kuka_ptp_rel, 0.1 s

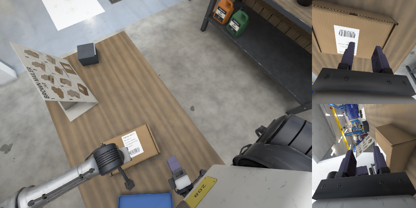R joints -20 23 -77 119 -95 -96 -2, 151 -84 970, 93 -32 -17, -17 6 -98, 40. L joints 66 28 -105 127 57 -83 85, 303 66 979, 1 0 -100, 32 95 0, 40. Torso joints 494. Base. Head -43 68. Camera 201 -38 1617, 27 -25 -93, -68 -73 0

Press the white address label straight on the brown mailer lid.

L: PTP_REL {A1 1.27, A2 5.08, A3 -0.25, A4 1.90, A5 0.55, A6 1.18, A7 -3.14}
